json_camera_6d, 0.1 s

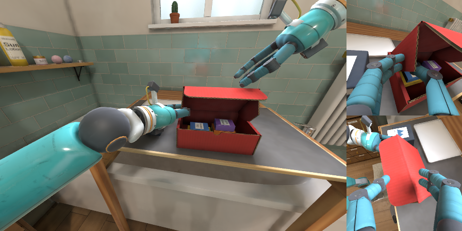R 182 -94 294, -61 56 56, 37 -42 83, 59, tips 0 -39 145, 12 37 147, -12 38 146. L 26 -18 376, 57 -17 80, 82 5 -57, 0, tips 0 9 145, 12 -7 146, -12 -10 147. Base. Head 4 27. Camera 280, 0 -89 -46
{"right": {"position": [0.182, -0.094, 0.294], "rotation": [-0.694, -0.718, -0.048, 0.374, -0.417, 0.828], "gripper": 0.059, "thumb": [0.000, -0.039, 0.145], "index": [0.012, 0.037, 0.147], "middle": [-0.012, 0.038, 0.146]}, "left": {"position": [0.026, -0.018, 0.376], "rotation": [-0.059, -0.984, -0.168, 0.819, 0.048, -0.572], "gripper": 0.000, "thumb": [0.000, 0.009, 0.145], "index": [0.012, -0.007, 0.146], "middle": [-0.012, -0.010, 0.147]}, "base": [0.000, 0.000, 0.000], "head": [0.068, 0.476]}

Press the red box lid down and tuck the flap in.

{"right": {"position": [0.154, -0.079, 0.311], "rotation": [-0.710, -0.700, -0.079, 0.330, -0.430, 0.841], "gripper": 0.060, "thumb": [0.000, -0.039, 0.145], "index": [0.012, 0.038, 0.146], "middle": [-0.012, 0.039, 0.146]}, "left": {"position": [0.027, -0.014, 0.379], "rotation": [-0.056, -0.986, -0.155, 0.814, 0.045, -0.580], "gripper": 0.000, "thumb": [0.000, -0.007, 0.137], "index": [0.012, -0.001, 0.144], "middle": [-0.012, 0.004, 0.140]}, "base": [0.000, 0.000, 0.000], "head": [0.067, 0.477]}
